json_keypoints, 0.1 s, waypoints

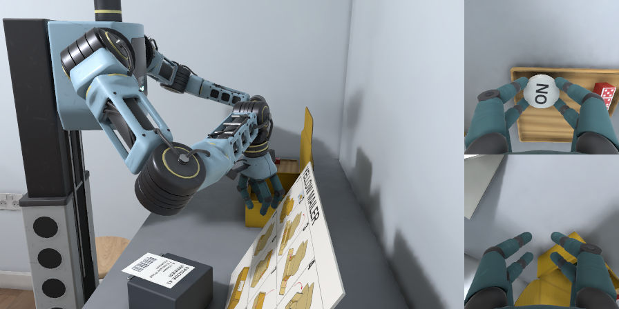R 405 -121 112, 15 10 -98, -57 82 0, 28, tips 19 -22 131, 19 22 131, -19 22 131, -19 -22 131. L 461 421 37, 0 0 -100, 17 99 0, 37, tips 19 26 130, 19 -27 131, -19 -27 131, -19 26 131. Base. Camera 265 -1012 501, 7 96 -28, 100 -7 0
{"right": {"points": [387.6, -132.2, 229.6, 418.8, -140.0, 111.6, 391.6, -101.0, 111.4], "thumb": [18.6, -21.9, 131.0], "index": [18.6, 21.8, 130.8], "middle": [-18.6, 21.8, 131.0], "ring": [-18.6, -21.6, 131.1]}, "left": {"points": [460.5, 420.2, 157.1, 465.8, 448.8, 37.2, 456.2, 392.2, 37.0], "thumb": [19.1, 26.4, 130.5], "index": [18.6, -27.2, 131.1], "middle": [-18.6, -27.0, 130.8], "ring": [-18.6, 26.3, 130.6]}, "base": [0.0, 0.0, 0.000]}

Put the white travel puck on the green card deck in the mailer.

{"right": {"points": [388.1, -132.6, 229.3, 419.1, -140.6, 111.2, 392.0, -100.9, 111.2], "thumb": [18.6, -22.2, 131.1], "index": [18.6, 22.2, 130.9], "middle": [-18.6, 22.1, 130.7], "ring": [-18.6, -21.6, 130.8]}, "left": {"points": [445.8, 417.8, 207.7, 450.0, 439.4, 87.8, 442.4, 397.3, 87.6], "thumb": [18.7, 15.7, 127.4], "index": [18.6, -8.7, 125.7], "middle": [-18.6, -8.7, 125.5], "ring": [-18.6, 8.4, 125.2]}, "base": [0.7, 0.1, 0.000]}
